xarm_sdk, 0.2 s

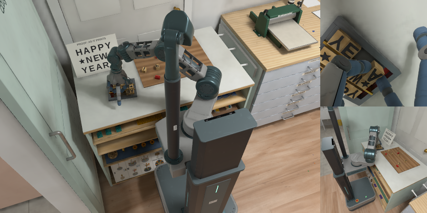R 459 325 51, 2 11 -99, 13 98 11, 18, tips 0 -19 157, 97 0 155, 0 18 157, -99 0 155. Base. Camera -624 350 1206, 60 -15 -78, -30 -95 -5
arm.set_servo_cartesian([458.9, 325.1, 50.6, 173.5, 0.1, 172.2])
arm.set_gripper_position(97)
arm.move_thumb(0.0, -18.8, 156.8)
arm.move_index(97.2, 0.0, 155.4)
arm.move_middle(0.0, 18.5, 156.8)
arm.move_ring(-98.8, 0.0, 155.2)
base.move(0.0, 0.0, 0.0)

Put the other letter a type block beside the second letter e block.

arm.set_servo_cartesian([458.9, 325.0, 43.4, 173.4, 0.2, 172.2])
arm.set_gripper_position(19)
arm.move_thumb(0.0, -5.0, 150.2)
arm.move_index(97.2, 0.0, 155.3)
arm.move_middle(0.0, -3.7, 144.4)
arm.move_ring(-98.4, 0.0, 155.4)
